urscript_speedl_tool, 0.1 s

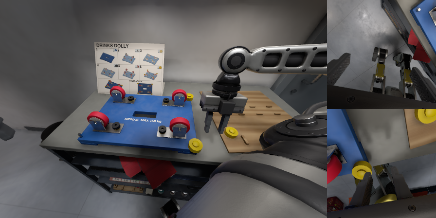R 168 293 227, -3 96 -28, 100 0 -10, 35. L -327 156 80, 0 100 0, 83 0 56, 110. Base. Head -34 42. Camera 1262, 0 67 74, 100 0 0

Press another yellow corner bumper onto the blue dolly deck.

speedl(in_tool([0.113, 0.196, -0.013, -0.07, 0.47, 0.00]), a=5) # right
rq_move(175) # right
speedl(in_tool([0.000, 0.000, 0.000, 0.00, 0.00, 0.00]), a=5) # left
rq_move(0) # left
set_base([0.000, 0.000, 0.00])
set_head([0.00, 0.00])
